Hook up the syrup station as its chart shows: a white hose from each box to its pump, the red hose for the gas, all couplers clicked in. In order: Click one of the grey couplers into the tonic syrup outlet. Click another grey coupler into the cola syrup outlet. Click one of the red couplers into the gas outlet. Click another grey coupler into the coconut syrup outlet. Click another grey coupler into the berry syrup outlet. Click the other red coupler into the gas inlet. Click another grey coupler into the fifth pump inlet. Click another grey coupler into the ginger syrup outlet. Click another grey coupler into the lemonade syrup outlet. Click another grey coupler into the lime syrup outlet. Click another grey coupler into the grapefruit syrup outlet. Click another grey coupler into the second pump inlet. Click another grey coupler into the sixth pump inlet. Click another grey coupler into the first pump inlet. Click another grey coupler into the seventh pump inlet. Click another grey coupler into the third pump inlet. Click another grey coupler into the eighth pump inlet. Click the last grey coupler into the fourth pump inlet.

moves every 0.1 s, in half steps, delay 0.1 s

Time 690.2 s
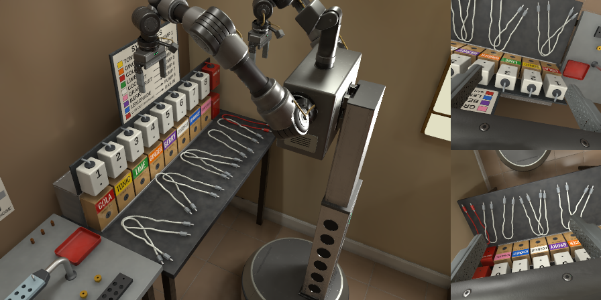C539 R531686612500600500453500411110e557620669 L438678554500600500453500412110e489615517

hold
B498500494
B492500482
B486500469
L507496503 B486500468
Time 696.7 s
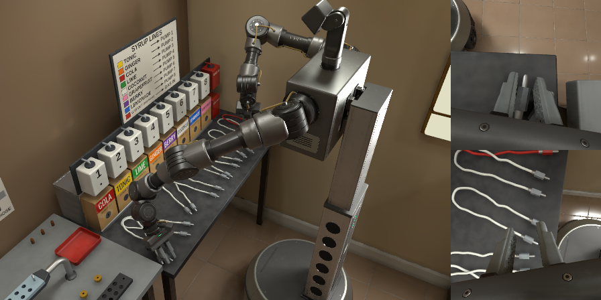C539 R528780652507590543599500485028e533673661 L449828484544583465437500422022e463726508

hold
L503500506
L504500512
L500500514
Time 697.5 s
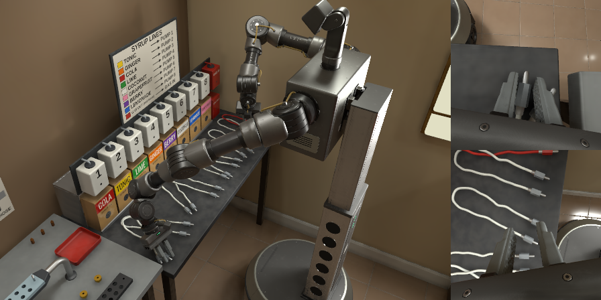C539 R528781652507590543599500485028e533673661 L447828487544583465437500422022e464727511

L489500508500500500478e510522525
hold
L498500502
hold
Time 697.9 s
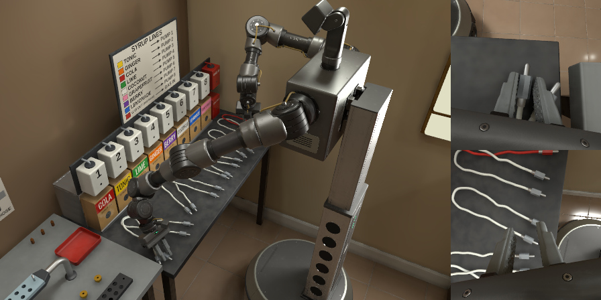C539 R528781652507590543599500485028e533673661 L446828488544583465437500422017e465731515

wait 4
L500500500500500500515
L500500500500500500507
hold
hold
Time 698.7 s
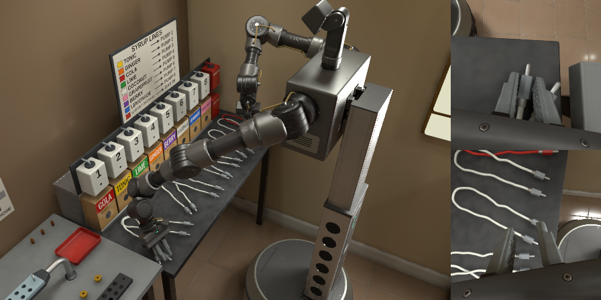C539 R528781652507590543599500485028e533673661 L446828488544583465437500422032e465731516

hold
hold
hold
L498500502
L495500505
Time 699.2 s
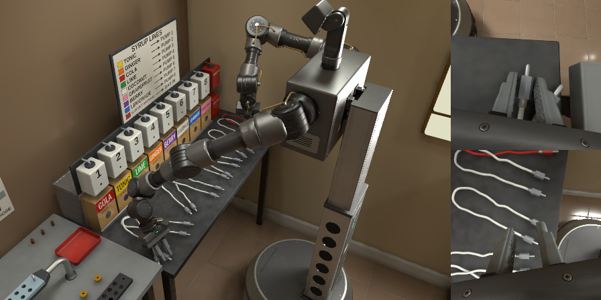C539 R528781652507590543599500485028e533673661 L445828488544583465437500422024e465731516

L493500505
L494498503500500500476
hold
hold
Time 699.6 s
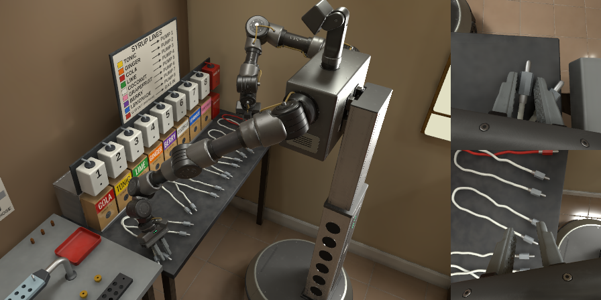C539 R528781652507590543599500485028e533673661 L444828489544583465437500422022e466732518

hold
hold
hold
R506500511500504500500
R515502532500510500500
